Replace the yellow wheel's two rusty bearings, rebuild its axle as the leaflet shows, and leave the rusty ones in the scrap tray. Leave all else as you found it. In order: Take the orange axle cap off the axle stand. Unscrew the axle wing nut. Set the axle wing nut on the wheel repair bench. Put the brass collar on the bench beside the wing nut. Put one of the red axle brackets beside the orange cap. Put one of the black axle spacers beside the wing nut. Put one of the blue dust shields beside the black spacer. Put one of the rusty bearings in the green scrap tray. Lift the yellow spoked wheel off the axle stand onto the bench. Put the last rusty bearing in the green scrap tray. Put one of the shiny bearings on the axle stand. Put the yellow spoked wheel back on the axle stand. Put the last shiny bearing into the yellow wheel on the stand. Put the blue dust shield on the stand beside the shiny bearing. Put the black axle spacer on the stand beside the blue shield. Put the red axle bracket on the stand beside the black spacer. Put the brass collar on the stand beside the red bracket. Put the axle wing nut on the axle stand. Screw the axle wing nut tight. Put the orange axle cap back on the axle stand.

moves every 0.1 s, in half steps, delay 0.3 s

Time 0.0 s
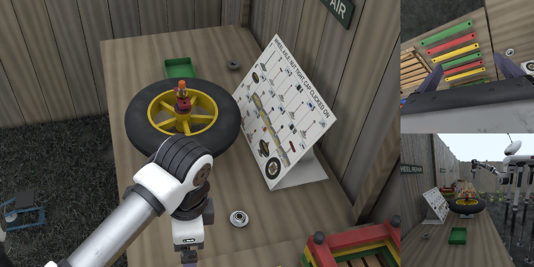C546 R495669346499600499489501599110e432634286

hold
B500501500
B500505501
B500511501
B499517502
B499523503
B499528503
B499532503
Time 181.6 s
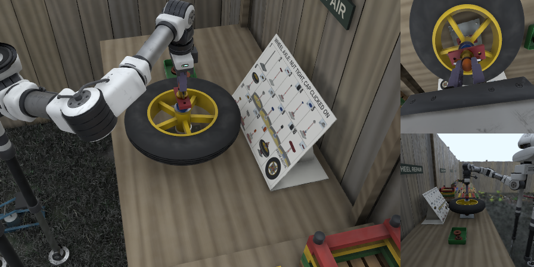C546 R488692487500600500476500597019e445646409

hold
hold
hold
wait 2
R500498500500500500536
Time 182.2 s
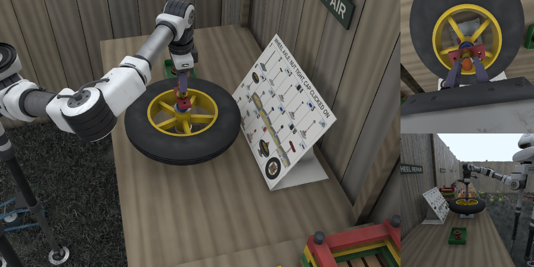C546 R488692487500600500476500597036e445645409

R499486498
R497466499
R488436497
R475412494
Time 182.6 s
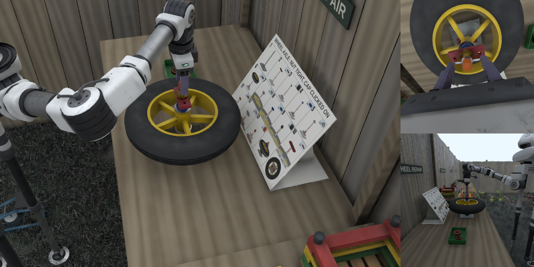C546 R488691487500600500476500597073e445645409

R460404489e473452494
R451410489e470452492
R458432490e475464494
R473458494e483478497
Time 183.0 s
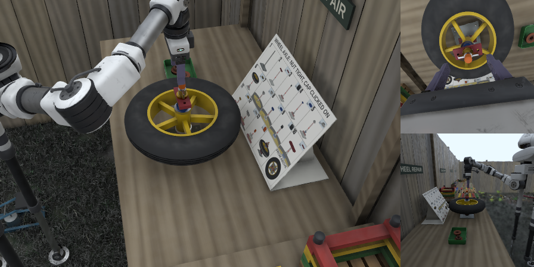C546 R483674486501600500476500597080e441637409

R488482497501500502500
R497494499
hold
R500500500
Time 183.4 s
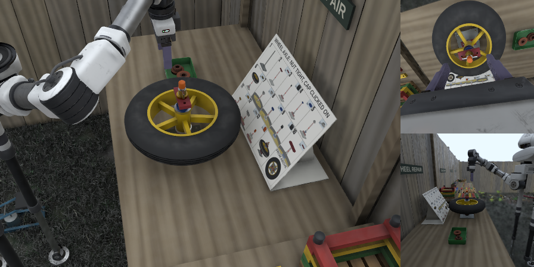C546 R477664485501600500476500597080e438632408

hold
hold
hold
hold
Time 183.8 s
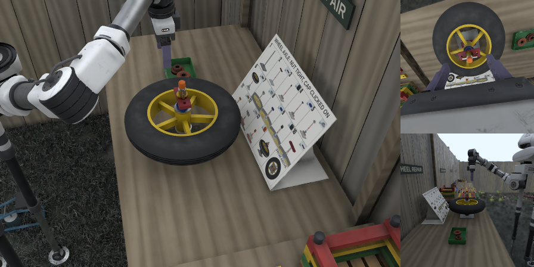C546 R477664485500600500476500597080e437632408

hold
hold
hold
hold
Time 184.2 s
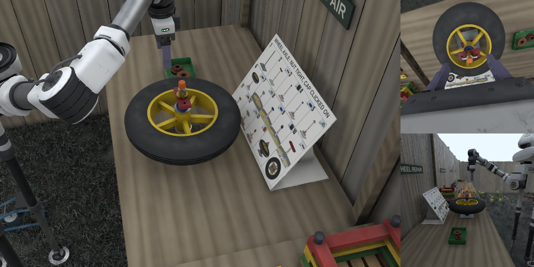C546 R477664484500600500476500597080e437632408

hold
hold
hold
hold
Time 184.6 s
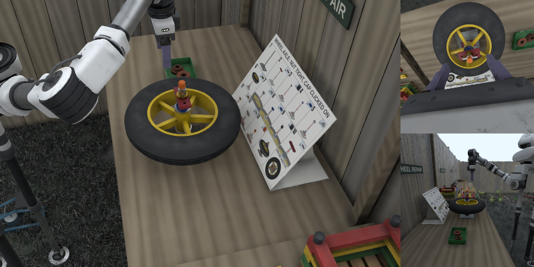C546 R477664484500600500476500597080e437632408

done
